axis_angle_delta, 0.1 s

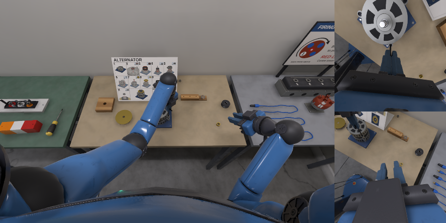R 457 -264 306, 60 38 -70, 65 -74 16, 20. L 578 36 166, -1 0 -100, 66 -75 0, 5. Base. Camera 100 5 888, 53 4 -84, 8 -100 0

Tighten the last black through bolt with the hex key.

right position: 0.0 0.0 0.0
left position: 0.0 -0.1 0.1; rotation: 0.01 -0.14 0.99 3.5; gripper: 0.0
base: 0.0 0.0 0.0
